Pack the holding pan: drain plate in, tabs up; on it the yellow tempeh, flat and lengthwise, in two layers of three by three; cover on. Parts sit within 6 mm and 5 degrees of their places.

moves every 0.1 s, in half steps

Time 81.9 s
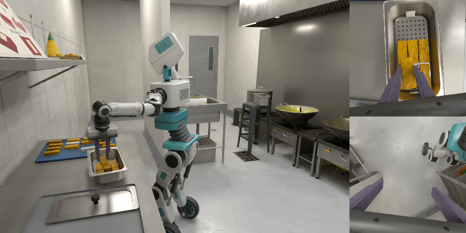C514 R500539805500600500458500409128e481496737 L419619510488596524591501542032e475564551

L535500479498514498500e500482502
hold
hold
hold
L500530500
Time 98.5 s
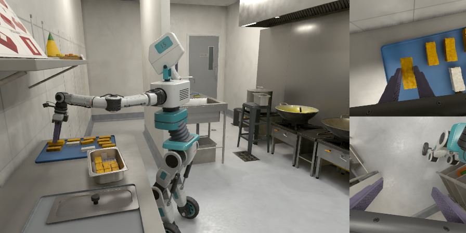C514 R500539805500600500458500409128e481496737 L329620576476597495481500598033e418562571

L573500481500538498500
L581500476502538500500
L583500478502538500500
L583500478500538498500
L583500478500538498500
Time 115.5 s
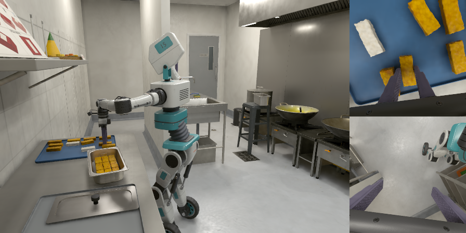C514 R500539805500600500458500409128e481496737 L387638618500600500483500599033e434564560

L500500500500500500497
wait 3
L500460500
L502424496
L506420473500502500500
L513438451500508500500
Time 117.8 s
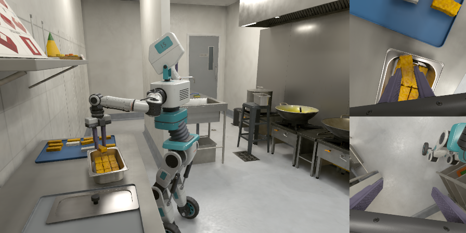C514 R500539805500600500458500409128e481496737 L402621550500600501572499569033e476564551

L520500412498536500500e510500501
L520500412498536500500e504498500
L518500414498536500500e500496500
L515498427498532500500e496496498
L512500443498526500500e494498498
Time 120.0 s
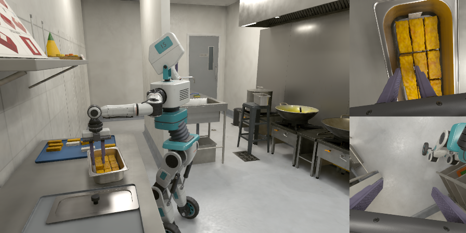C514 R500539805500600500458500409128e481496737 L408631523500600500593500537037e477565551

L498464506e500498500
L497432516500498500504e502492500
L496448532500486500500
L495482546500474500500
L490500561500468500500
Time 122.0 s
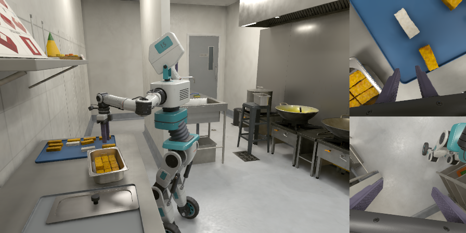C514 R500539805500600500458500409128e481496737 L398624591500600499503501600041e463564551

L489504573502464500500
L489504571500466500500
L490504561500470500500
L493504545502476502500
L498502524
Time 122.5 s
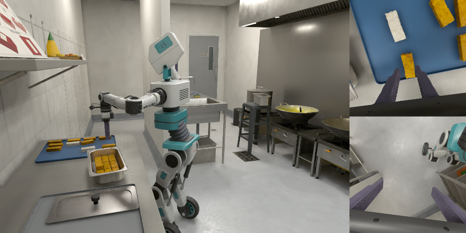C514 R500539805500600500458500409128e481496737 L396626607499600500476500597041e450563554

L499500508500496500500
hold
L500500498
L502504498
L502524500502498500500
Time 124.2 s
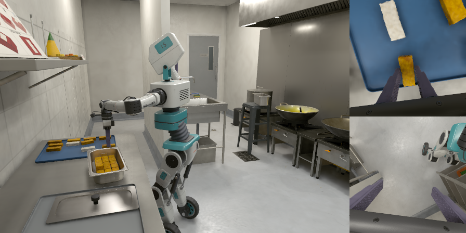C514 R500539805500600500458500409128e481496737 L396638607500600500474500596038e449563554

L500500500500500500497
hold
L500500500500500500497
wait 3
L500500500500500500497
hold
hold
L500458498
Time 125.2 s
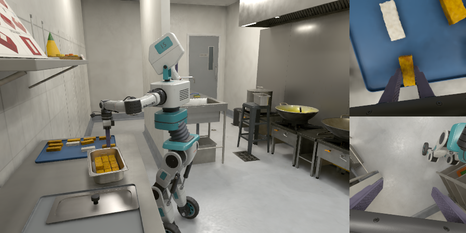C514 R500539805500600500458500409128e481496737 L396637607500600499474501596032e449563554

L504420494
L510420475500504500500
L519440455500512500500
L519466451500524500500e545508491
L517484455500534498500e542510493
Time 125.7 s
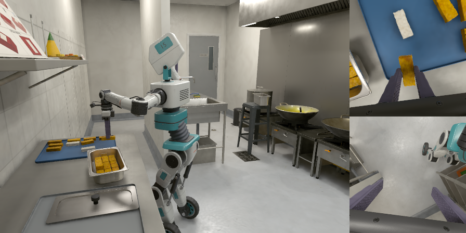C514 R500539805500600500458500409128e481497737 L399621599499600500483500599032e457564552

L521496450500538498500e550508496
L524498440500538500500e558506498
L527500432500538500500e560506500
L527500430498538500500
L527500430498538500500
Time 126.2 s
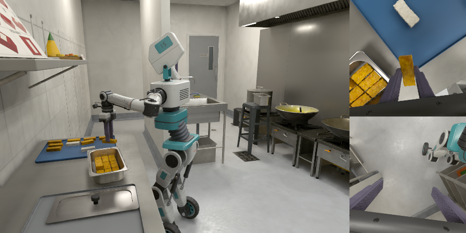C514 R500539805500600500458500409128e481496737 L406621582500600500519500598032e473566551

L527500430500538500500e553494506
L527500430500540500500e551484506
L527500430498540500500e547486507
L527500430498538500500
L525498430498538500500
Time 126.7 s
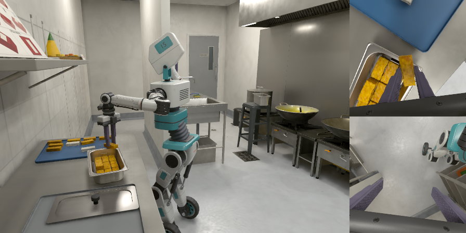C514 R500539805500600500458500409128e481496737 L414621561499600500556500583032e487564553

L527500430500540500500
L527500430500540498500
L527500430498538498500e520502505
L527500430498538500500e519506507
L527500430498538500500e514504505
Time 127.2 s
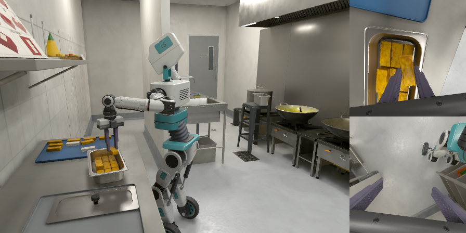C514 R500539805500600500458500409128e481496737 L421621542500600500582500558032e494564555

L527500432498538500500
L522500442500534500500
L517500453500526500500
L510500473498516500500
hold
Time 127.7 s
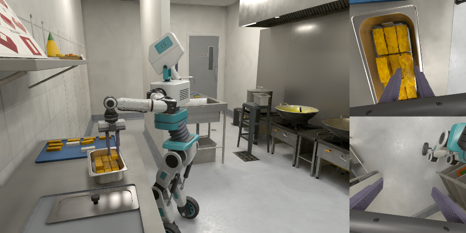C514 R500539805500600500458500409128e481496737 L426621530500600500593500537032e495564556

hold
hold
L500520498
L498540498
L498544500e498520500
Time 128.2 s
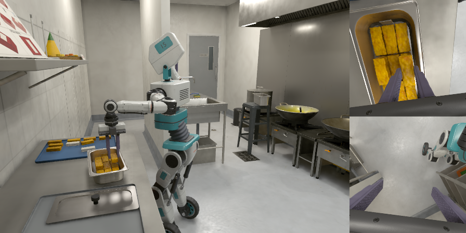C514 R500539805500600500458500409128e481496737 L425626530500600500593500537032e496564556

L500536500
L500522500
L500512500500500500504
hold
hold
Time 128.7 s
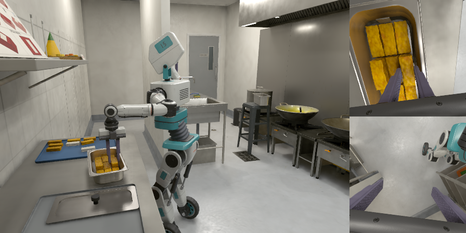C514 R500539805500600500458500409128e481496736 L425631530500600500593500537032e496567556

hold
hold
hold
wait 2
L496464504
L491432515500502500504
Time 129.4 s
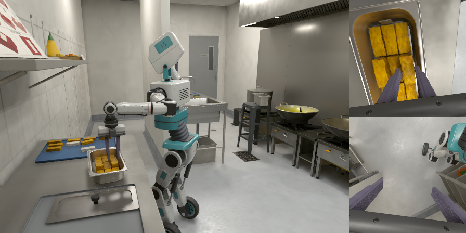C514 R500539805500600500458500409128e481496736 L425625530500600500593500537036e496566556

L475448538500512500500e483486493
L456482559500524500500e475500492
L443500574500532500500e463504489
L440504581500532500500e453500487
L438504583502532500500e445498486
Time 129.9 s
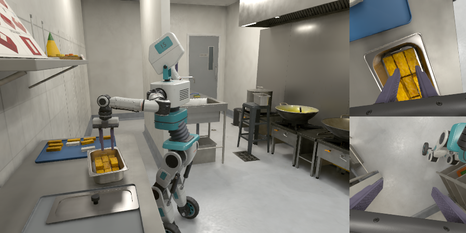C514 R500539805500600500458500409128e481496737 L412621548500600499599500513040e488564553

L438504583502532500500e439498490
L438504585500532500500e435498489
L438506585500532500500e429498491
L438506583500532500500e424500497
L438504583502532500500e420500500
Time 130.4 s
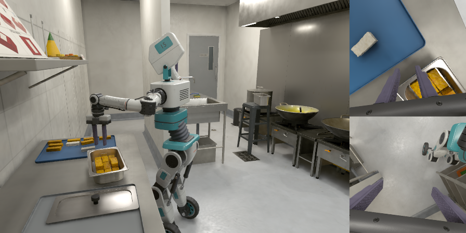C514 R500539805500600500458500409128e481496737 L395623571500600499598500482040e468563551

L438502583502532500500e416500506
L438504585500532502500
L438504585500532502500
L438504583502532500500
L438504583502532500500
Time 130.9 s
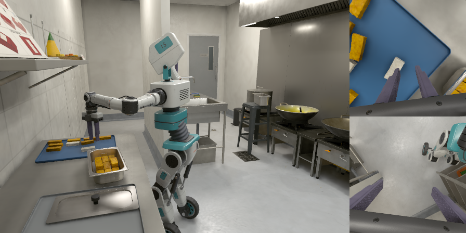C514 R500539805500600500458500409128e481496737 L378624594501600500588499453040e444563555

L438504583500532502500
L438504583500532502500
L438504583500532502500
L438504583500532502500
L440504581500530500500e426498557
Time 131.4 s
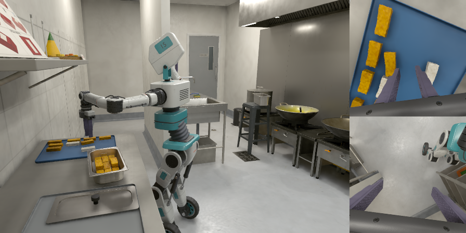C514 R500539805500600500458500409128e481496737 L361625617500600500570500429040e421564568

L449504570500526500500e442496552
L462502553500520502500e459498539
L480500528e479502520
Le496500504
hold
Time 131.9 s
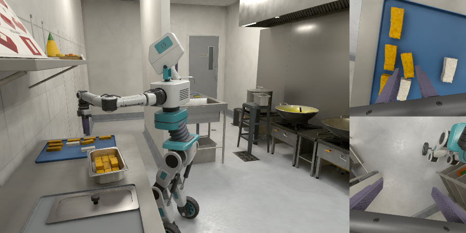C514 R500539805500600500458500409128e481496737 L354625627500600500562500421040e411564578

hold
L500526498
L500548496500498500500
L500552496
L500544498
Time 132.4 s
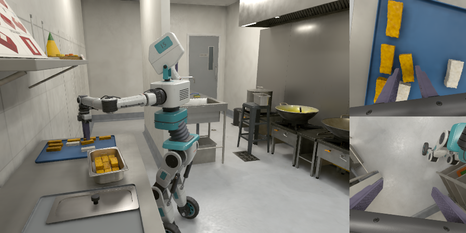C514 R500539805500600500458500409128e481496737 L354634626500600500562500422040e411566578

L500530500
L500516500
hold
L500502500
L500500500500500500497
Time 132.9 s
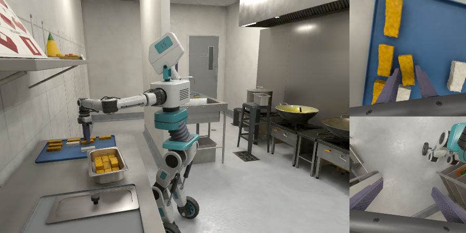C514 R500539805500600500458500409128e481496737 L354638626500600500562500422040e411567578

hold
L500500500
L500500500500500500497
hold
L500500500500500500497
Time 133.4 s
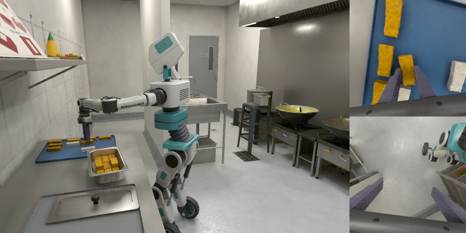C514 R500539805500600500458500409128e481496737 L354638626500600500562500422034e411567578

hold
hold
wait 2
L500460500
L504422496
L516416475500496500500
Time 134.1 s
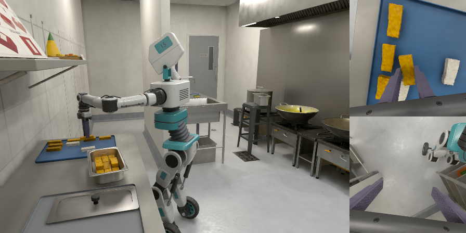C514 R500539805500600500458500409128e481496737 L355627625500600500563500422033e411565577

L531438452500492500500
L536464441502480500500
L542484437500468500500
L549494426500466498500
L554500414500466498500
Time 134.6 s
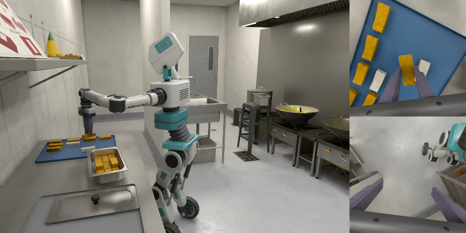C514 R500539805500600500458500409128e481496737 L366620607500600500579500439033e425563565

L558502408500466500500
L558500410500466500500
L558500410500466498500e584504464
L558500410500468498500e582510472
L558500410500468498500e582508476
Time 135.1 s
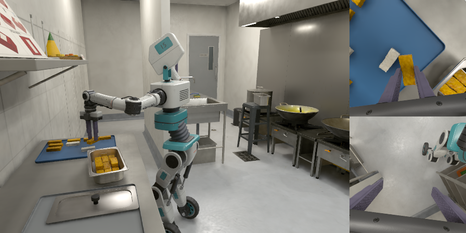C514 R500539805500600500458500409128e481497737 L382620582500600500594501467033e448564554

L558500410500466500500e581502482
L558500410500466500500e579502488
L558500410500466498500e574504497
L558500408498468498500e568502497
L558500408498468500500e562502502
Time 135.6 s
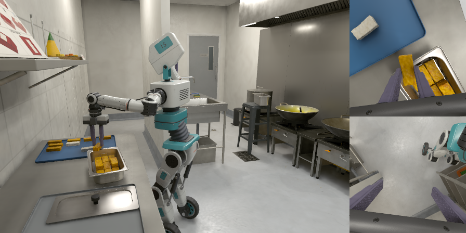C514 R500539805500600500458500409128e481496737 L398620557500600500600500499033e470564551

L558500408500466500500e558504504
L558500410500466500500e548500505
L558500410498466498500e547498507
L556498412498468498500e534498506
L549500424500472500500e524498504
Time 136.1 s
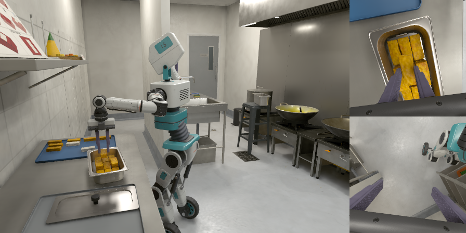C514 R500539805500600500458500409128e481496737 L413620532500600501595500530033e483565552

L538500439500478500500e520500505
L522500466498488500500e508498501
Le502498500
L500500500
hold
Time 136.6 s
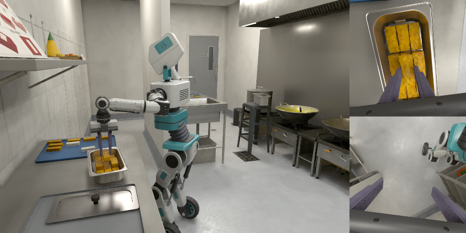C514 R500539805500600500458500409128e481497737 L417620526500600500593500537033e486565553

L500502500
L498518500
L498534500
L498538500
L500530500
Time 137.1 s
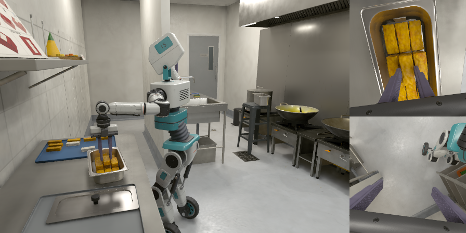C514 R500539805500600500458500409128e481497737 L416627526500600500593500537033e487566553

L500518500e498514500
L500510500500500500504e498512500
hold
hold
hold
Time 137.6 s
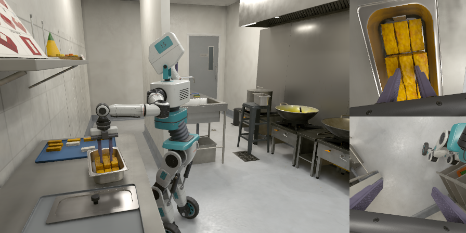C514 R500539805500600500458500409128e481496737 L417629526500600500593500537037e486568553

hold
hold
L475474516
L450454534500498500504
L443462540500490500500
L444482536502480502500
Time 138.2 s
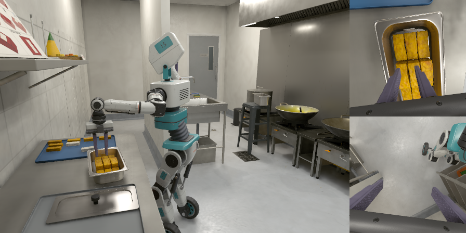C514 R500539805500600500458500409128e481496736 L410623531500600500592500538037e480565552

L448494534504472506500e468506496
L446498534503466508500e472512498
L433500543503464508500
L418502554504464506500
L410504559504464506500
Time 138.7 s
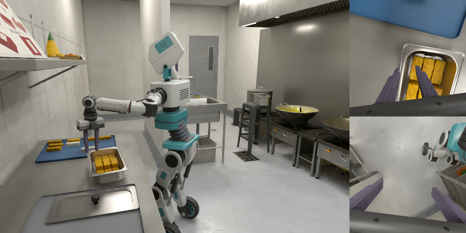C514 R500539805500600500458500409128e481496737 L391622543494600502575503566041e468565551

L408504561502464506500e434502505
L408504561503464508500
L408502559503464508500
L408504559503464508500
L406504559505464508500
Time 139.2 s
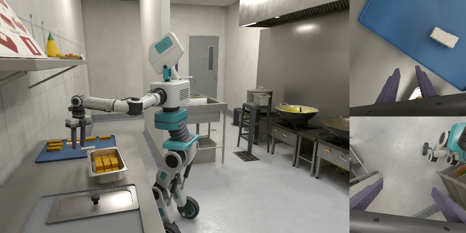C514 R500539805500600500458500409128e481496737 L365623560487599501548505587041e448564554

L408504559504464506500
L408502561502464506500
L408502561503464508500
L408504559503464508500
L408504557503464508500
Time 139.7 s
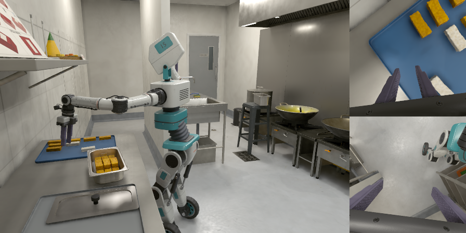C514 R500539805500600500458500409128e481496737 L340624577482598500516503599041e426563564

Re502500500 L408502559503464508500e424494560
L408502559503464508500e423490570
L410500557503466508500
L421502550503470508500
L439502538500476506500
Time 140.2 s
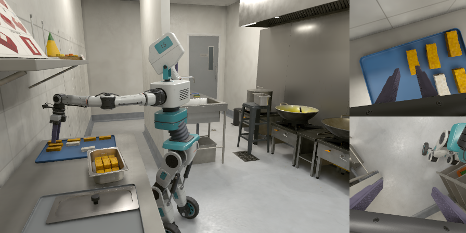C514 R500539805500600500458500409128e481496736 L316624592478597496483500599041e406562584

L465502521500486504500
hold
hold
L500500498
hold
